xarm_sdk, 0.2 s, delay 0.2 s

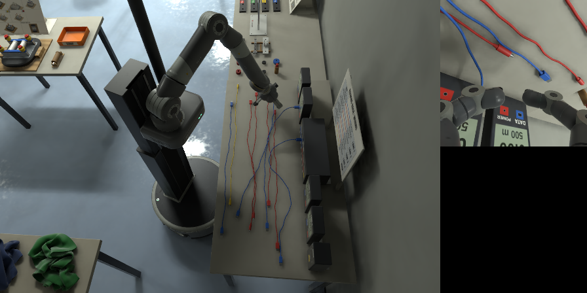R 393 515 97, 20 40 -89, -85 53 5, 21, tips 0 -23 158, 30 125 156, 0 21 160, -30 124 158. Base. Camera 731 -588 1507, -30 42 -86, 89 45 -8
arm.set_servo_cartesian([393.5, 514.6, 97.0, 176.9, 26.3, -123.2])
arm.set_gripper_position(119)
arm.move_thumb(0.0, -23.2, 157.9)
arm.move_index(30.3, 125.2, 156.5)
arm.move_middle(0.0, 21.3, 159.9)
arm.move_ring(-30.3, 123.7, 157.9)
base.move(0.0, 0.0, 0.0)

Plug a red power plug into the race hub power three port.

arm.set_servo_cartesian([354.9, 502.7, 92.6, 175.5, 26.1, -107.2])
arm.move_thumb(0.0, -23.1, 158.0)
arm.move_index(30.3, 125.9, 156.1)
arm.move_middle(0.0, 21.8, 160.4)
arm.move_ring(-30.3, 125.0, 156.7)
base.move(0.2, 0.0, 0.0)
